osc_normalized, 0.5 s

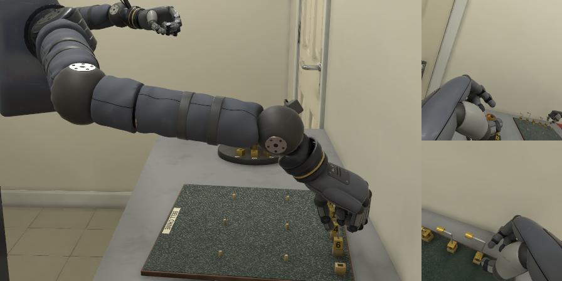R 372 -748 74, 20 27 -94, 81 -59 0, 9, tips 15 30 124, 15 64 126, 7 44 74, -10 40 66, -22 39 59. L 435 70 310, -14 -92 -36, -91 27 -33, 11, tips 15 -28 124, 15 -65 126, 6 -43 74, -10 -40 67, -21 -39 59. Base. Camera -248 -1460 491, 45 85 -29, 88 -47 0

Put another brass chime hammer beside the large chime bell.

[0.038, 0.063, -0.194, 0.000, 0.000, 0.000, 0.82, 0.000, 0.000, 0.000, 0.000, 0.000, 0.000, 0.000, 0.000, 0.000, 0.000, 0.000, 0.000, 0.000, 0.000, 0.000, 0.000, 0.000, 0.000, 0.000, 0.000, 0.000, 0.76, 0.000, 0.000, 0.000, 0.000, 0.000, 0.000, 0.000, 0.000, 0.000, 0.000, 0.000, 0.000, 0.000, 0.000, 0.000, 0.000, 0.000, 0.000]
